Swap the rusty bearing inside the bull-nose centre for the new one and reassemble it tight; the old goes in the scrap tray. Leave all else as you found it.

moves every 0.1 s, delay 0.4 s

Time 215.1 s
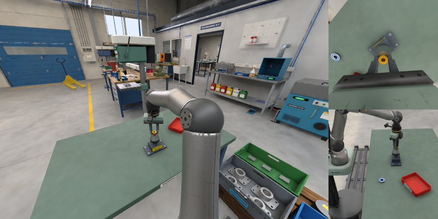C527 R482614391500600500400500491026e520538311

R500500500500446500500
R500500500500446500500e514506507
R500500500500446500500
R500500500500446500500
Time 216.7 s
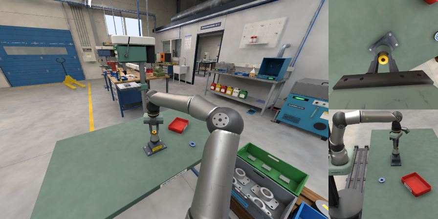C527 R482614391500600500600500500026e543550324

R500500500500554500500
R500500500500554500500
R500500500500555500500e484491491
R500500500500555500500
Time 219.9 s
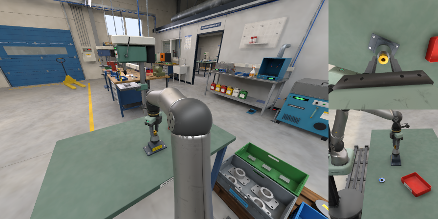C527 R482613391500600500544500590037e512537307

R500500500500445500500
R500500500500445500500e509501503
R500500500500445500500
R500500500500445500500
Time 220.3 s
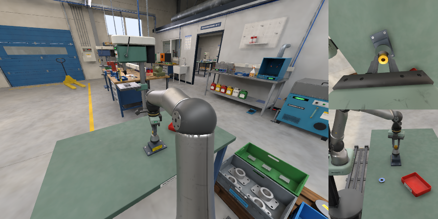C527 R482613391500600500463500593027e514537309

R500500500500445500500
R500500500500446500500e510502504
R500500500500446500500
R500500500500445500500
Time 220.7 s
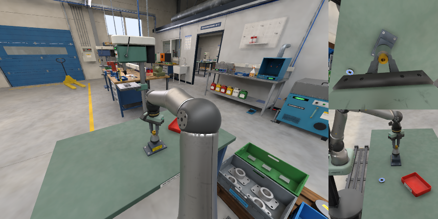C527 R482613391500600500406500535027e518538310

R500500500500445500500
R500500500500445500500e513504506
R500500500500445500500
R500500500500445500500
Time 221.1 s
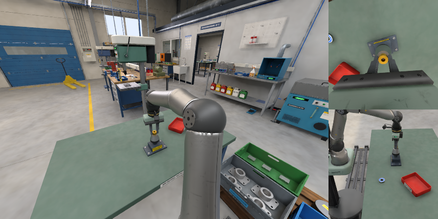C527 R482613391500600500411500455027e521538311

R500500500500445500500
R500500500500445500500e515508508
R500500500500445500500
R501500500500446500500
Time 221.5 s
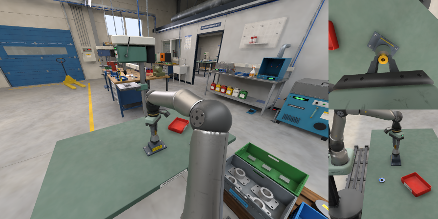C527 R482613391500600500474500404027e526540314

R500500500500446500500
R500500500500445500500e518512513
R500500500500445500500
R500500500500449500500
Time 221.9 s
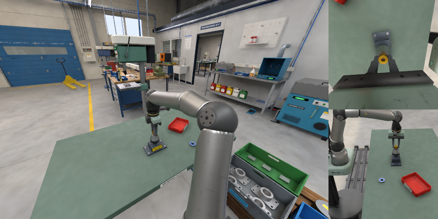C527 R482613391500600500554500416027e532543317

R500499500500469500500
R500497500500489500500
hold
hold
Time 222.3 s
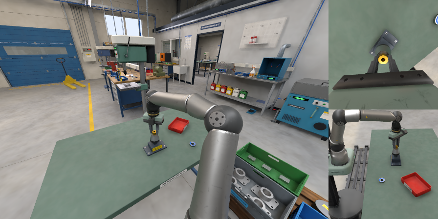C527 R482613391500600500598500482027e540548322

hold
R499492506
R496487515
R492497529
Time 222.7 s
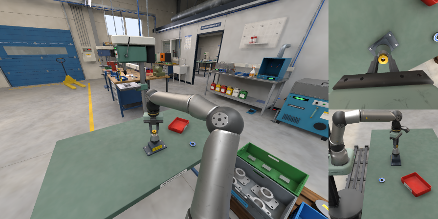C527 R482612391500600500600500501027e542549323

R490513540
R491529540
R493540533e492529532
R495548523
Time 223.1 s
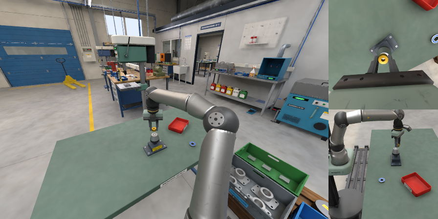C527 R481609396500600500600500500027e540550326

R496551515
R498543507
R500535503
R500524501
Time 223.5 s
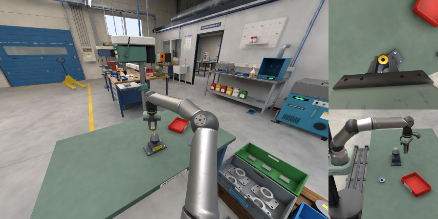C527 R478620410500600500600500501027e535562340

R500514500
R500506499
R500502500
hold
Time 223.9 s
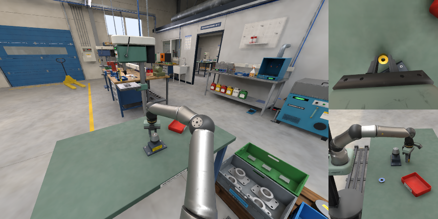C527 R477641415500600500600500500027e535569346

hold
R500500500500500500515
hold
hold
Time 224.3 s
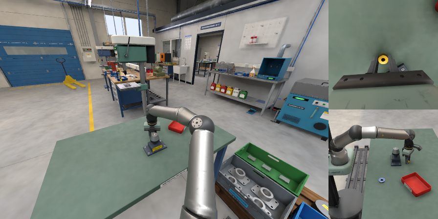C527 R477643415500600500600500500027e535570347

hold
R500498500
R500487500
R500473500501500500500
R500460500507501499500e501481485
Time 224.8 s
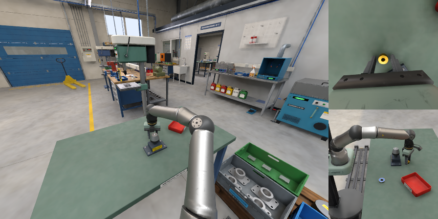C527 R477643415500600500600500500042e535570347

R501452500513502499500
R502451497517502499500
R502456494518502499535
R503462487518502499500
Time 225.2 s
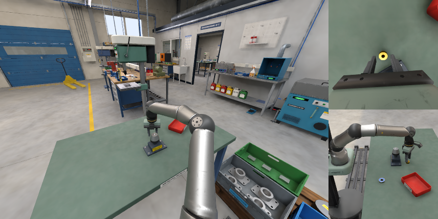C527 R477635415500600502600500500042e535568345

R505469479519502499500
R507484471519502499500e501464440
R507500466518502499500e493467436
R507515467518502500500
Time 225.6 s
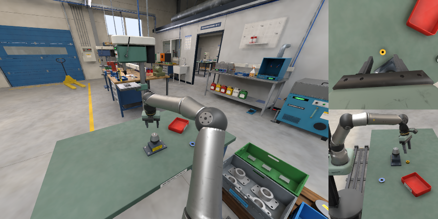C527 R477615413502596527600499497074e536554332

R506524470517501500500
R505528480512501500500
R503526490508501500500
R501520498504500500500
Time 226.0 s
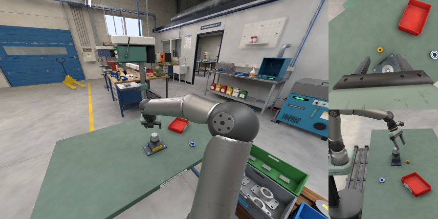C527 R480610400505584554600499493077e535538306

R500514501
R501508502500500500500
R500502501
hold
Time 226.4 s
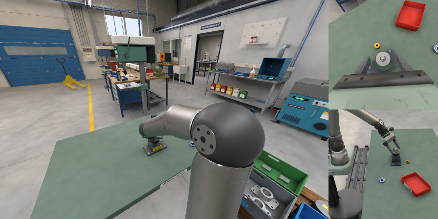C527 R482622393506574567600500492077e521531288

hold
R500500500500500500460
R500500500500500500460
R500500500500500500460
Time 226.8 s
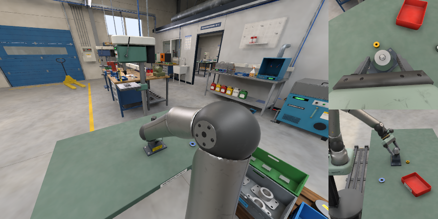C527 R482624393506573568600500492077e522532291

R500500500500500500490
R500498500500500500490
R500489500500500500490
R500478500
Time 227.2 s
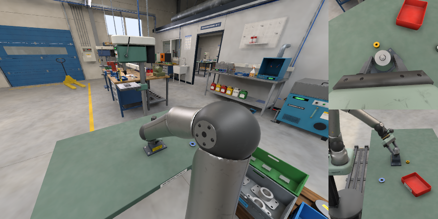C527 R482624393506573568600500492058e522532291

R500473499
R500474500500500500500
R498473501
R494471502
R489478504e505500501
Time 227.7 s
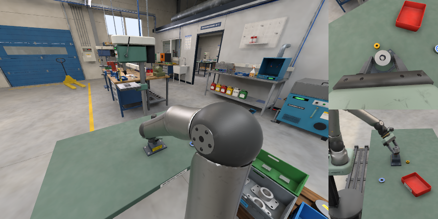C527 R482620393505574568600500492058e519531287

R481495507e535501529
R476508511e548505551
R472517514e540512562
R466528514
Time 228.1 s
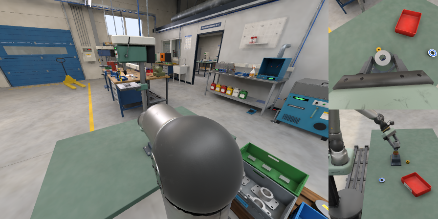C527 R481608393505574567600500492058e505530275

R467536514
R469538512
R472540510
R476539508
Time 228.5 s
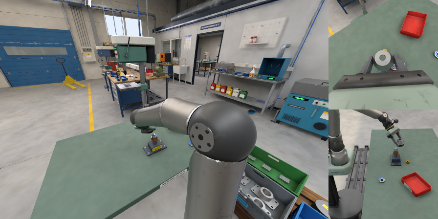C527 R471610398506574567600500492058e521532294

R484534506
R491527504
R496519501
R499512499
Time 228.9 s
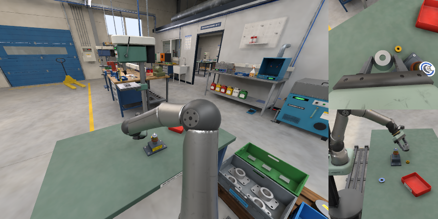C527 R458627403506574567600500492058e520542317

R500505499
hold
hold
R501500500500500500515
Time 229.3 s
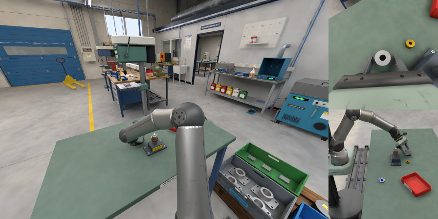C527 R453640405506574567600500492058e515548328

hold
hold
hold
R500499500
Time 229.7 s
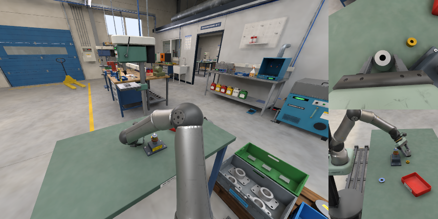C527 R453642405505574568600500492058e515549328

R500489496
R500475492e504488483
R501461487e506482473
R503454484500500500477e507478464
R510451482e507476455
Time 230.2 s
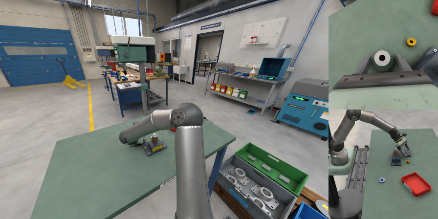C527 R453641405505574567600500492073e515548328

R519453482e506477447
R528462483
R536472484e486481430
R542485489e470486430
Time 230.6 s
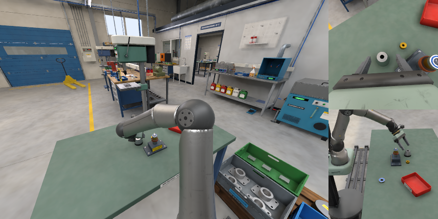C527 R454624399505573568600500492058e517541317

R546498493e465494444
R539511499
R526520503
R512522505
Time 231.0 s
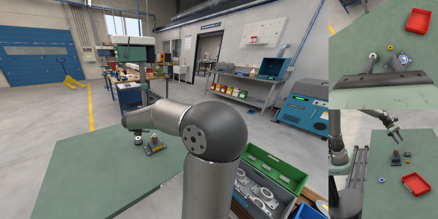C527 R467608392505573568600500492050e516531290

R505517505
R501509503
hold
hold
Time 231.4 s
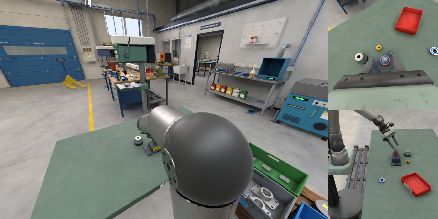C527 R481613392505573568600500492050e509530277

hold
R500500501500500500460
R500500500500500500460
R500500500500500500465
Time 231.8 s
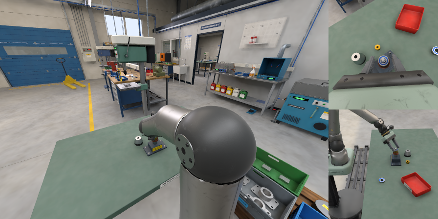C527 R482617393505573568600500492050e514530282

hold
hold
R500492500
R500481500
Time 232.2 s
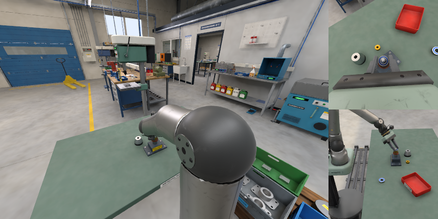C527 R482617393505573568600500492031e514530282

R499475499
R498476497
R494487489e480501478
R489503479e479502477
